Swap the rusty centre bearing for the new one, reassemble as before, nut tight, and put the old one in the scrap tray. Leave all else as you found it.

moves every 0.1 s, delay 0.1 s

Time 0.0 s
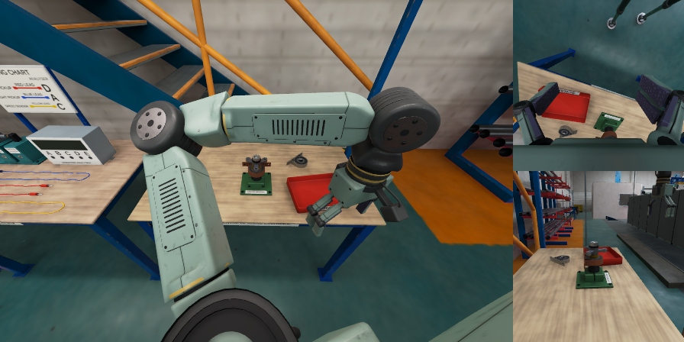C542 R545587308500600500406500466120e458542324

hold
B505500500
B517500500
B533500500
B547500500
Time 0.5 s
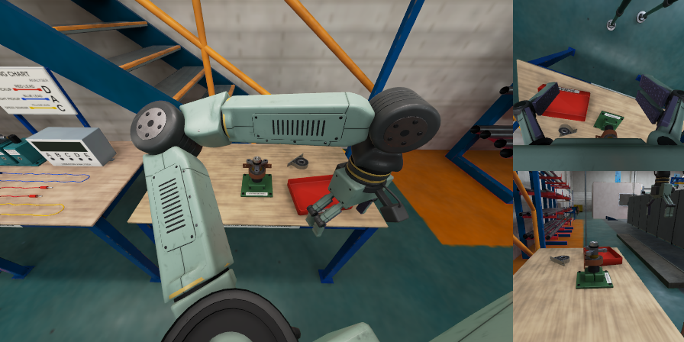C542 R545587308500600501406500466120e458542325

B554500500
B555500500
B551500500
B539500500
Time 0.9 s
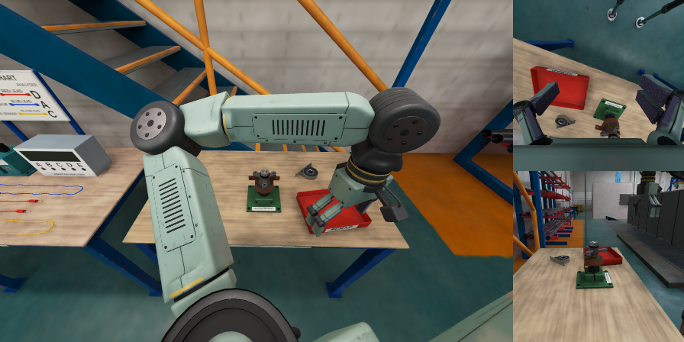C542 R545587308500600500406500466120e458542324

B524500500
hold
hold
hold
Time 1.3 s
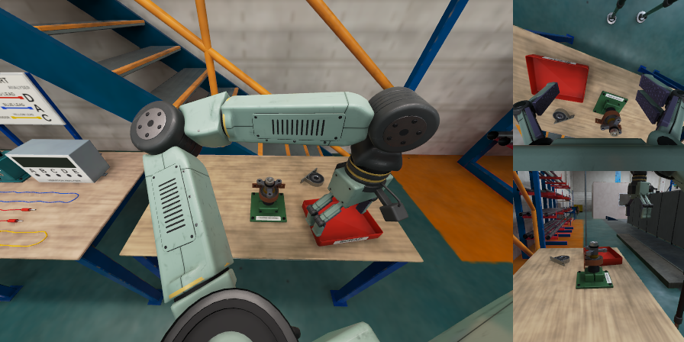C542 R545587308500600500406500466120e458542324

hold
hold
hold
hold
R496500507500504500496
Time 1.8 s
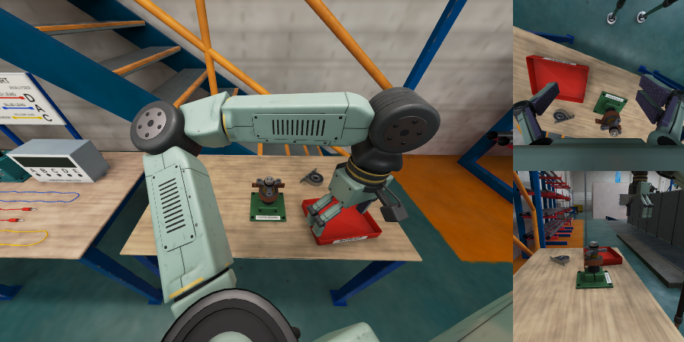C542 R545587308500600500406500466120e458542324

R491500514500509500488
R485500522499514500500
R482499526500517500485
R480500530500519500500e481509493
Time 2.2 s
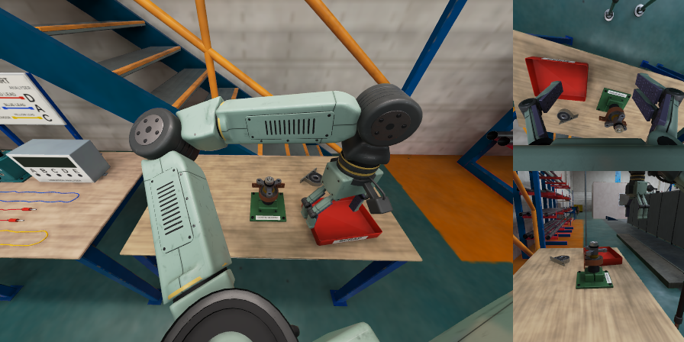C542 R541587315500600499402500481106e453549325

R480500530500520500489e480502489
R480500530500520501500e481496487
R480500530501520500488e484501490
R480500531501520500500e485504492
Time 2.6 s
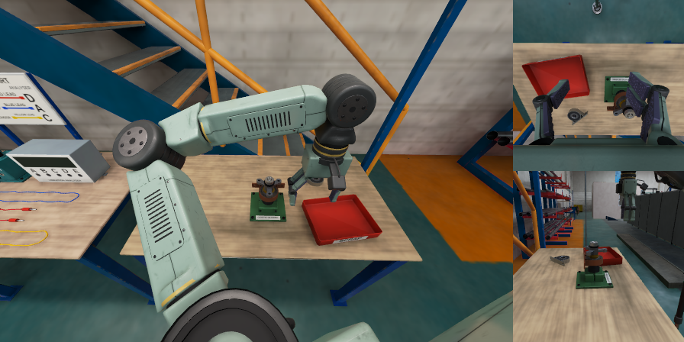C542 R532587327500600499400500509091e445549320

R480501530500520500488e487501491
R480502530500520500500e488498490
R480501530501520500493e489495489
R480502531501520500500e491500493
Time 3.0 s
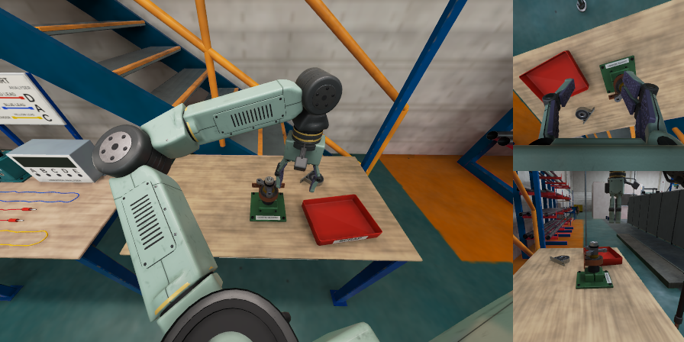C542 R525588338500600499406501534077e440550317

R480502530501520500500
R481504528500518500500
R483504525500516500500e496504498
R487504520501513501500e496493494
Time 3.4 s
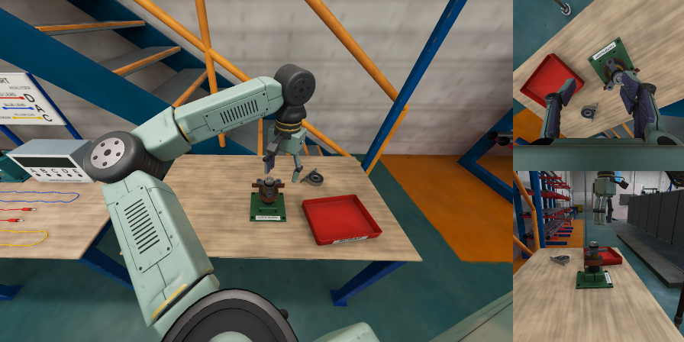C542 R517589351501600499419501559075e437553316

R489505517501512501500e497495496
R492506512501509500500
R494508509500505500500
R497505504500503500500
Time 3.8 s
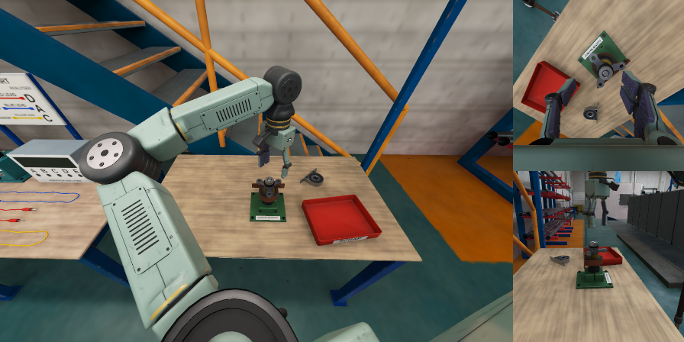C542 R512591358500600500430500572075e436552315

hold
R500499500501500500500
hold
R500500500
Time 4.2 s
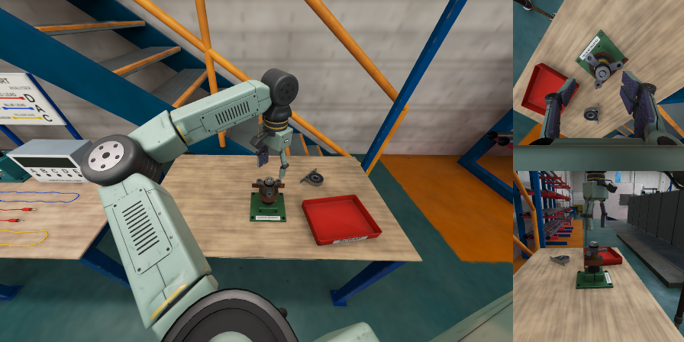C542 R511592359500600500432500574075e436553315

hold
hold
R499509502500504500475
R498519505500509500471
R497527505500510500500
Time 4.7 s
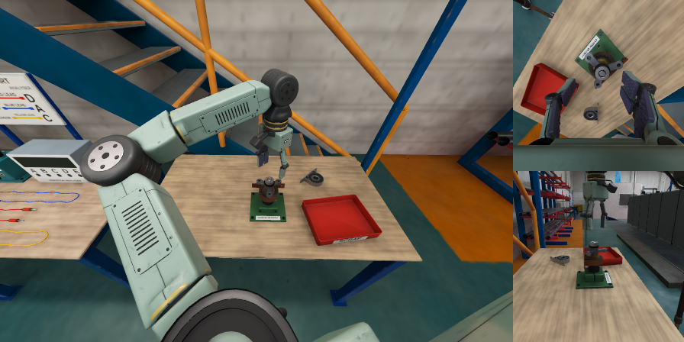C542 R511593360500600500434500575075e435554315

R497529504500508500500
R499525502
R500518500500502500468
R500509500500500500500
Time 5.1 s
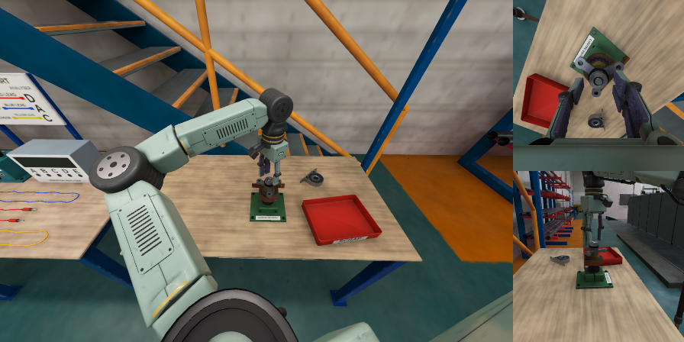C542 R510606361500600500443500582044e434562316

hold
hold
hold
hold
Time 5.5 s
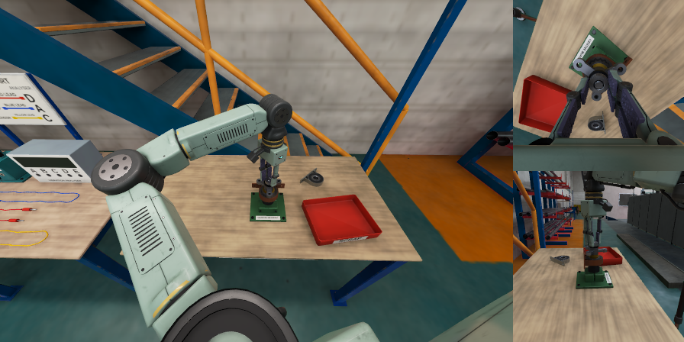C542 R510607361500600500443500582031e434562316

hold
hold
R500500500500476500500
R500500500500452500500
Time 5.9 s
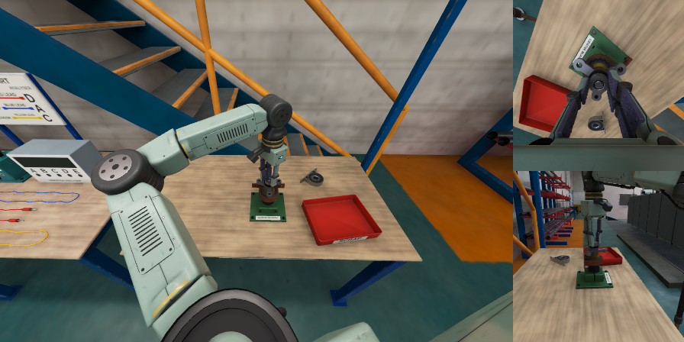C542 R510607361500600500441500581030e434562316

R500500500500440500500
R500500500500440500500
R500500500500441500500
R500500500500440501500
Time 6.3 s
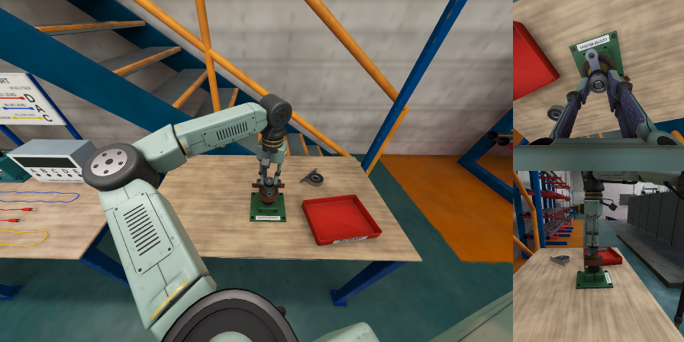C542 R510607361500600500400500510030e434556314

R500500500500440501500
R500500500500441501500
R500500500500441501500
R500500500500442501500e502495499
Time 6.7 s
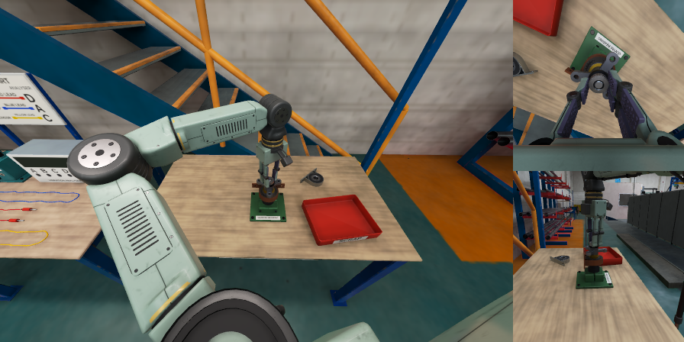C542 R510607361500600500428500431030e434549312

R500500500499441501500
R500500500499440500500e500504502
R500500500500440500500
R500500500500441500500e500504502
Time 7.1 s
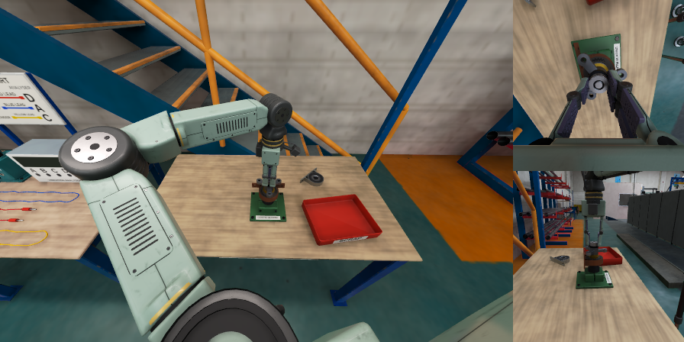C542 R510607361500600500505500400030e434548311

R500500500500439500500e501501501
R501500500500440500500e500503501
R501500500500440500500e500500500
R501500500500441500500
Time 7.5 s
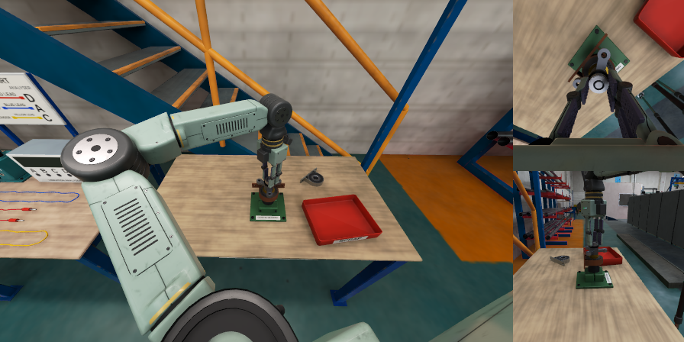C542 R510607361500600500579500439030e434549312

R500500500500440500500e500500500
R500500500500440500500e501501501
R501500500500440500500e500504502
R501500500500440500500e501500501
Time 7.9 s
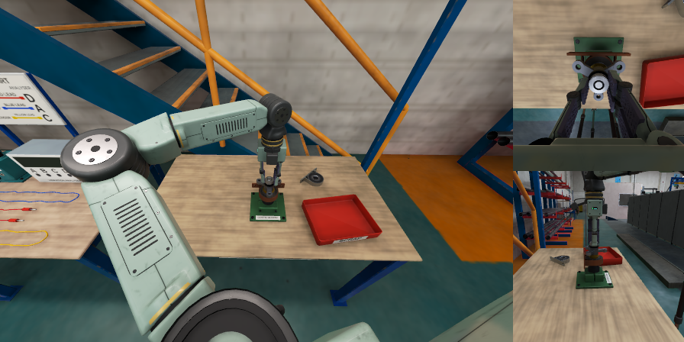C542 R510607361500600500600500509030e434548311

R501500500500441500500e501500501
R501500500500440500500e501501501
R501500500500440500500
R500500500500441500500e502495499
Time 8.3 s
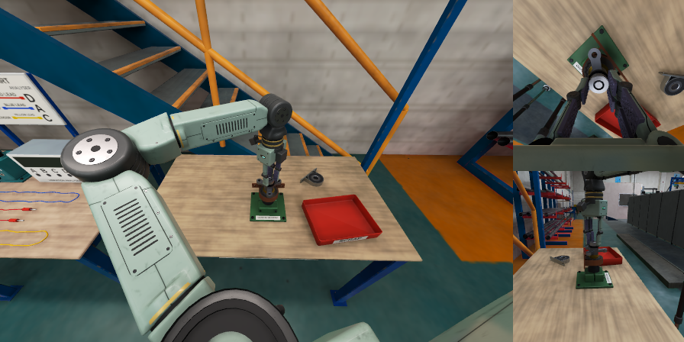C542 R510607361500600500549500587030e434548311

R500500500500440500500e501499500
R500500500499444500500
R500500500499464500500
R500500500499486500500
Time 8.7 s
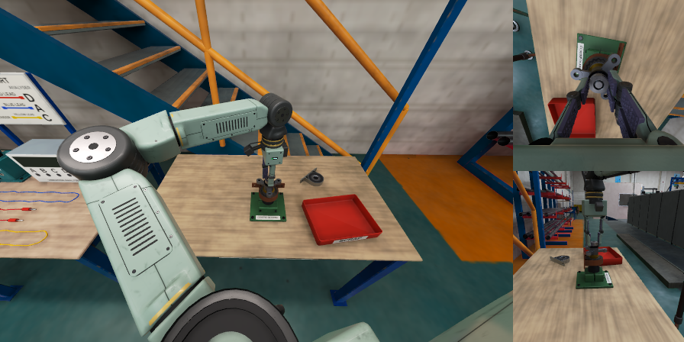C542 R510606361500600500470500596030e435545310

hold
hold
R500500500500501500510
R500500500500505500507
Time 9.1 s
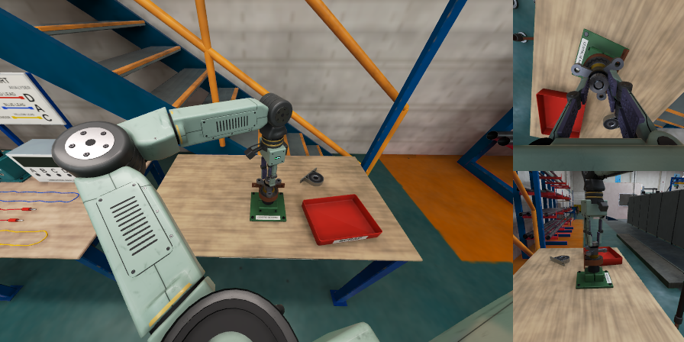C542 R510606361500600500465500594030e435545310

R500500500499525500500
R500500500499546500500
R500500501500558500500e497521508
R500500500500559500500
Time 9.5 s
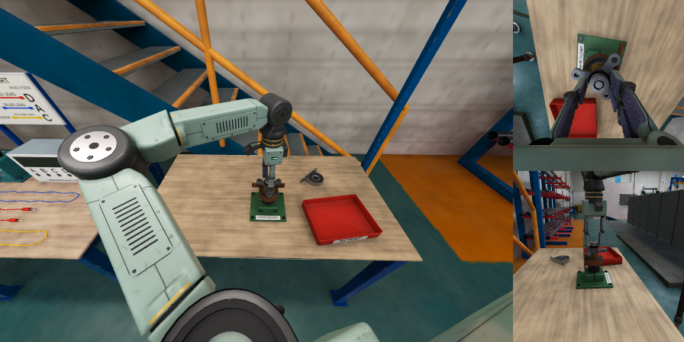C542 R510606361500600500499500600038e435548311

R500500500500560500500
R500501500500560500500
R500500500500561500500
R500500500500560500500e499518505
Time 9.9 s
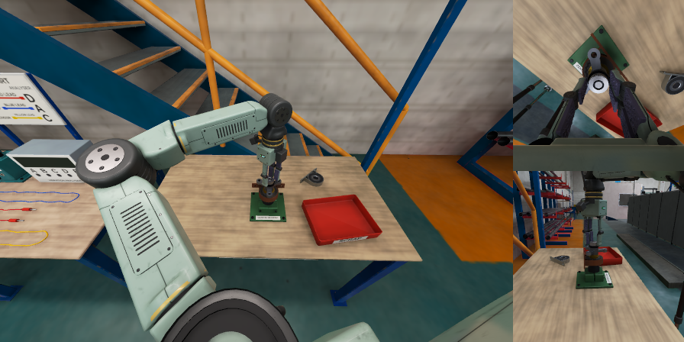C542 R510607361500600500581500558038e434557314

R500500500500560499500
R500501500500559500500e500500500
R500500500500560500500
R500499500500559500500
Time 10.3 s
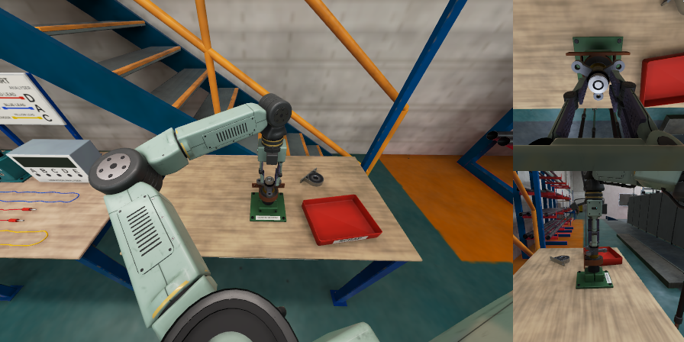C542 R510607361500600500599500486038e434560315

R500501500500559499500e500498499
R500501501500559500500
R500499500500560500500
R501500500500561499500e500497499
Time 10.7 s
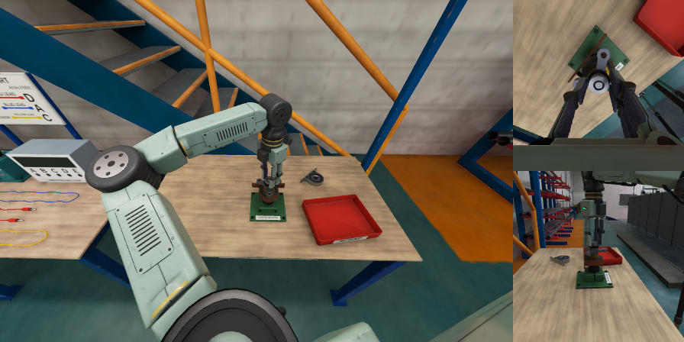C542 R510607361500600500545500411038e434561316

R500500500500559499500
R499499500500559500500
R500500500500560500500e500499500
R500501500500559500500e499495498
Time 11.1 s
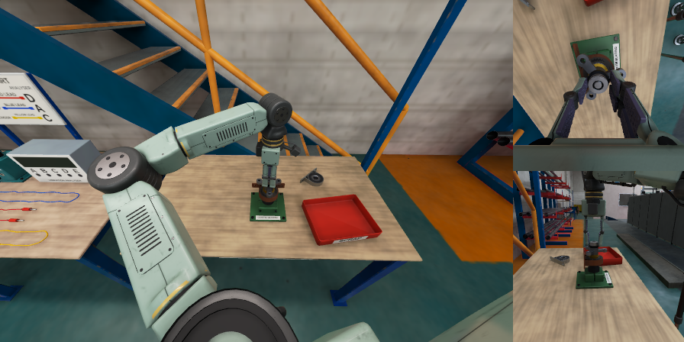C542 R510606361500600500471500404038e434561316

R500500499500559500500
R500500500500559500500e500501500
R500500501500560500500e500496499
R500499500500559500500
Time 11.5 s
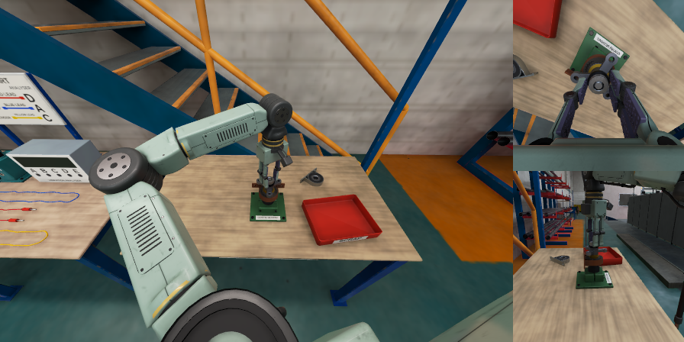C542 R510607361500600500405500469038e434560315

R500500500500560499500e499503500
R500501500500561499500e500497499
R500500500500559500500
R500500500500555500484
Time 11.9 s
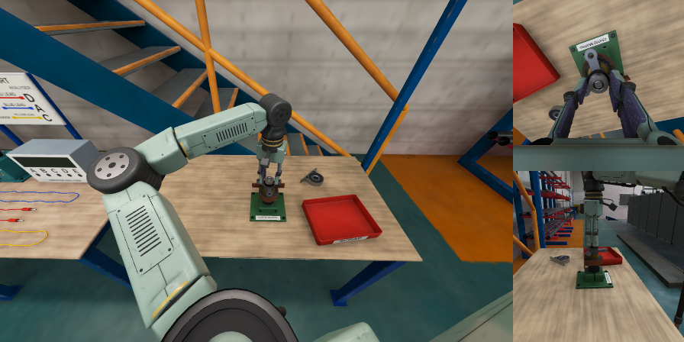C542 R510607361500600500415500552038e433561315

R500501500500535500500
R500500500500511500500
R500500500500479500500
R500499500500454500500
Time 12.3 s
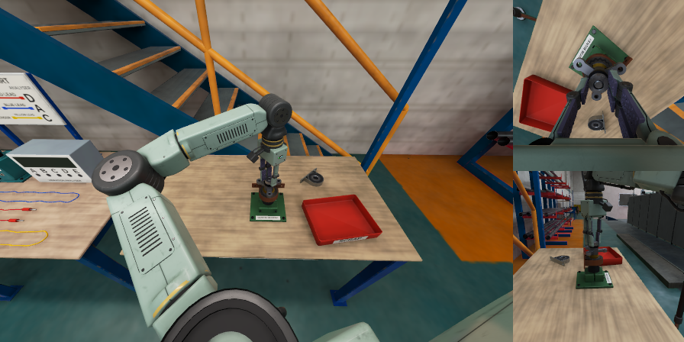C542 R510607361500600500442500582031e434563316

R500499500500443501500
R500499500500440501500
R500499500500441501500
R500499499500440501500e502480494
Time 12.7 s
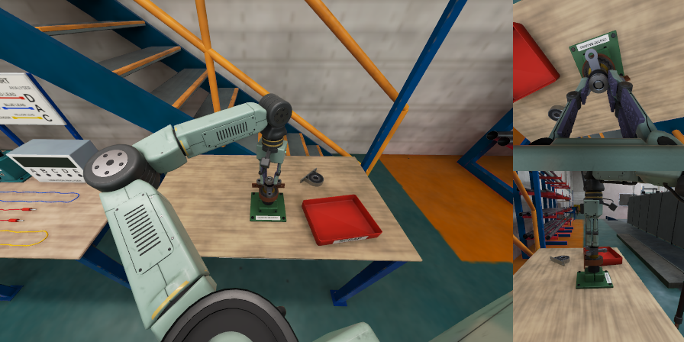C542 R510607361500600500401500511031e433556314

R500499499500440501500
R500499499500440501500
R500499499499440500500
R500499499499440500500e501495499
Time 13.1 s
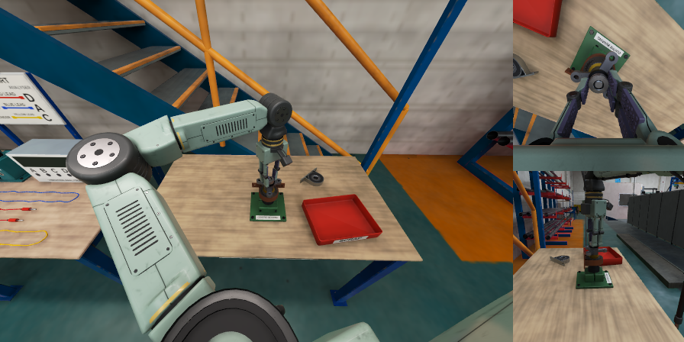C542 R510606361500600500427500432031e434548311

R501499499499440500500
R501499499499439501500e500503502
R501499500499441500500e501502502
R501499500499440500500e500503502
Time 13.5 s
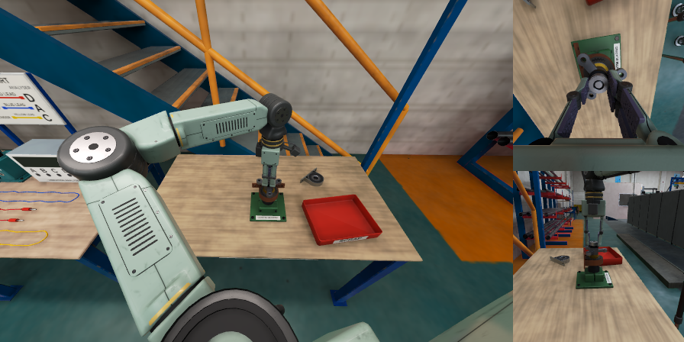C542 R510607361500600500494500400031e434548311

R501499500500441500500e500501501
R501499500500441500500e500500500
R501499500500439500500e500502501
R501499500500440500500
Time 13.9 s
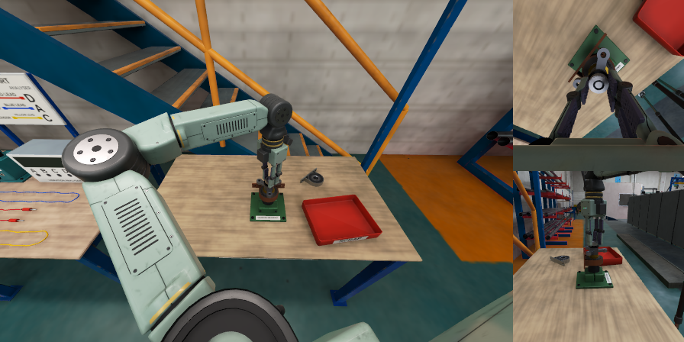C542 R510607361500600500578500438031e434549312

R501499500500440500500e500502501
R501499500500440500500e500501500
R501499500500441500500e500503501
R501499500500439500500e500500500
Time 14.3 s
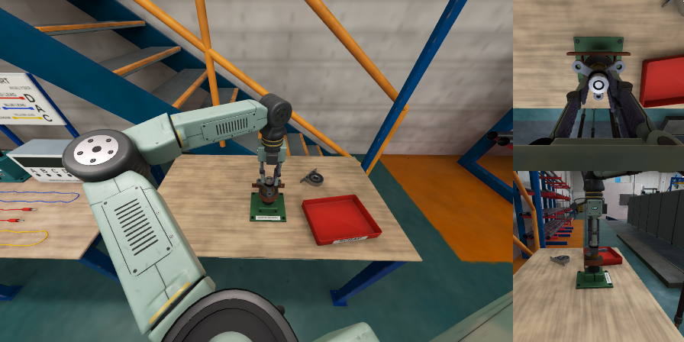C542 R510607361500600500600500508030e434549312

R501499500500441501500e501500501
R500499500500439501500e501501501
R500499500500441501500
R500499500500440500500
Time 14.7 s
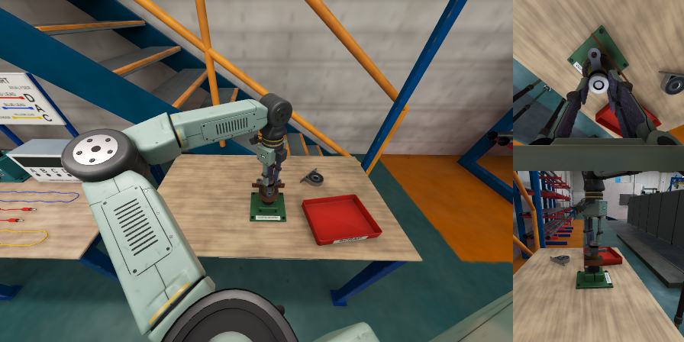C542 R510606361500600500548500588030e434548311

R500499500500441500500e502493499
R500499500500444500500e501500501
R500499500499465500500
R500499500499486500500
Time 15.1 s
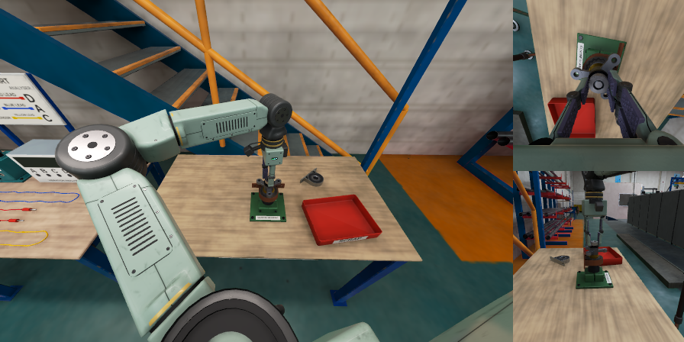C542 R510606361500600500471500596030e435546310

hold
hold
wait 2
R500500500500501500510
R500500500500505500507
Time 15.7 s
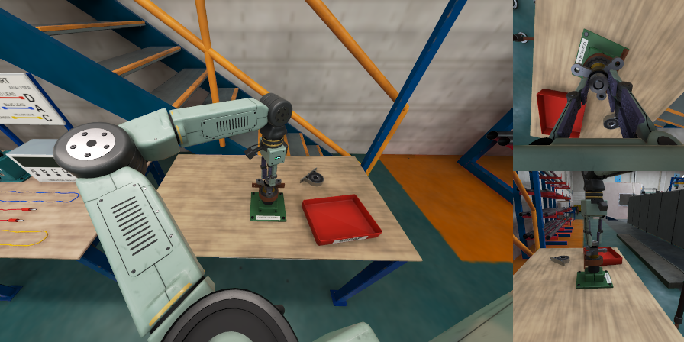C542 R510606361500600500466500594030e435545310

R500500500499524500500
R500500500499546500500
R500500500500557500500
R500500500500560500500e497521507
